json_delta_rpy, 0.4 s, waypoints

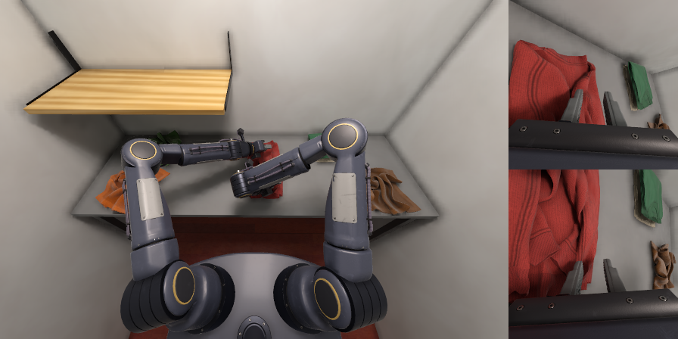R 447 -87 854, 46 -57 -68, 10 -73 68, 31. L 655 -59 862, 57 -65 -51, -21 -71 67, 32. Base. Head 0 52. Camera 49 1 1468, 61 0 -79, 0 -100 0

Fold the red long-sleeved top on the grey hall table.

{"right": {"position": {"x": 19.9, "y": -34.1, "z": 14.3}, "rotation": {"roll": 10.4, "pitch": -1.4, "yaw": 4.2}, "grip": 0.33}, "left": {"position": {"x": 10.2, "y": 19.6, "z": 12.2}, "rotation": {"roll": 9.2, "pitch": -2.3, "yaw": -7.9}, "grip": 0.33}, "base": {"forward": 0.0, "left": -0.2, "turn_left": 0.0}, "head": {"pan": 0.2, "tilt": -0.1}}
